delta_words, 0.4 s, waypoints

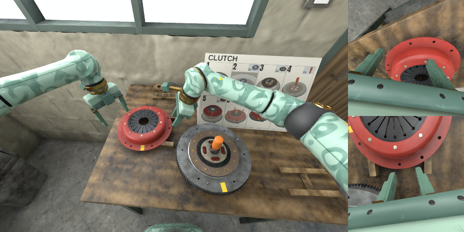R 5 447 357, -34 94 -1, -3 0 100, 40. L -236 430 362, 19 97 -15, 65 -1 76, 90. Base. Head 0 50. Camera 517, 0 77 64, 100 0 0

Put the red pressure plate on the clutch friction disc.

R right 0 L left 24 down 12 near 9 tipnear 3 ccw 39 tipright 6 B500500500
